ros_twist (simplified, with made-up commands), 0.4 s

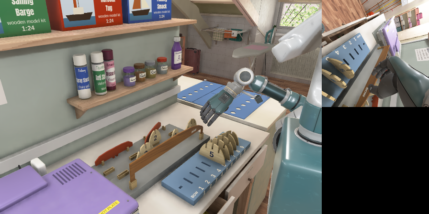R 359 -388 205, 44 -13 -89, 22 98 -4, 24, tips 15 28 124, 21 67 126, 4 66 125, -12 67 121, -28 69 110. Base. Camera 146 503 686, 41 -81 -42, -89 -45 0

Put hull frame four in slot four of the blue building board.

twist: {linear: {x: 0.071, y: -0.055, z: -0.001}, angular: {x: -0.04, y: 0.03, z: -0.72}}
gripper: {position: 0.025}
thumb: {thumb_x: 0.000, thumb_y: 0.000, thumb_z: 0.000}
index: {index_x: 0.000, index_y: 0.000, index_z: 0.000}
middle: {middle_x: 0.000, middle_y: 0.000, middle_z: 0.000}
ring: {ring_x: 0.000, ring_y: 0.000, ring_z: 0.000}
little: {little_x: 0.000, little_y: 0.000, little_z: 0.000}
cmd_vel: {linear: {x: 0.000, y: 0.000}, angular: {z: 0.000}}
